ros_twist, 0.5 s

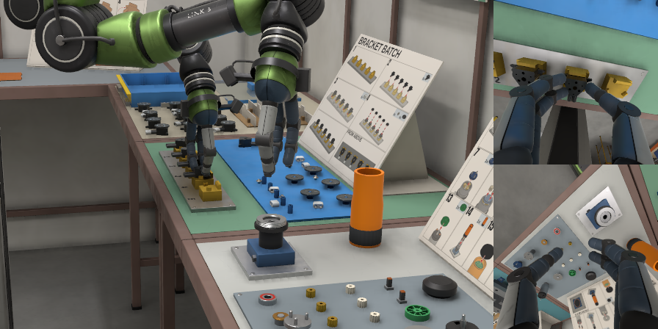R 333 -441 993, 0 0 -100, 55 84 0, 38, tips 0 -28 145, 12 27 147, -12 27 147. L 321 22 853, 1 1 -100, 10 -100 -1, 26, tips 0 23 145, 12 -23 146, -12 -18 147. Base. Camera 13 -1514 1311, 24 93 -28, 97 -25 2

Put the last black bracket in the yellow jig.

right_twist: {linear: {x: 0.000, y: 0.000, z: 0.000}, angular: {x: 0.00, y: 0.00, z: 0.00}}
right_gripper: {position: 0.038}
right_thumb: {thumb_x: 0.000, thumb_y: 0.000, thumb_z: 0.000}
right_index: {index_x: 0.000, index_y: 0.000, index_z: 0.000}
right_middle: {middle_x: 0.000, middle_y: 0.000, middle_z: 0.000}
left_twist: {linear: {x: 0.042, y: 0.083, z: 0.059}, angular: {x: -0.08, y: -0.44, z: -0.96}}
left_gripper: {position: 0.038}
left_thumb: {thumb_x: 0.000, thumb_y: 0.010, thumb_z: 0.001}
left_index: {index_x: 0.000, index_y: -0.007, index_z: 0.001}
left_middle: {middle_x: 0.000, middle_y: -0.020, middle_z: 0.000}
cmd_vel: {linear: {x: 0.000, y: 0.000}, angular: {z: 0.000}}
